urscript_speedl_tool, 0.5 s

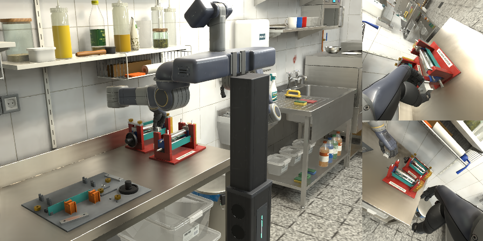R 249 407 1989, 0 100 0, -76 0 65, 70, tips 15 4 124, 24 89 126, 6 89 125, -10 41 65, -22 39 59. L -144 554 1933, -29 95 12, -52 -5 -85, 24, tips 17 -28 125, 21 -67 127, 3 -67 129, -12 -74 122, -28 -76 109. Base. Camera 768, -1 26 97, 100 3 0

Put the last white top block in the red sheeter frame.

speedl(in_tool([-0.002, 0.000, 0.001, 0.00, 0.00, 0.00]), a=5) # right
rq_move(68) # right
set_thumb([0.000, 0.000, 0.000]) # right
set_index([0.000, 0.000, 0.000]) # right
set_middle([0.000, 0.000, 0.000]) # right
set_ring([0.000, 0.000, 0.000]) # right
set_little([0.000, 0.000, 0.000]) # right
speedl(in_tool([-0.001, -0.120, 0.038, 0.07, 0.00, 0.20]), a=5) # left
rq_move(231) # left
set_thumb([0.000, 0.000, 0.000]) # left
set_index([0.000, 0.000, 0.000]) # left
set_middle([0.000, 0.000, 0.000]) # left
set_ring([0.000, 0.000, 0.000]) # left
set_little([0.000, 0.000, 0.000]) # left
set_base([0.000, 0.000, 0.000])
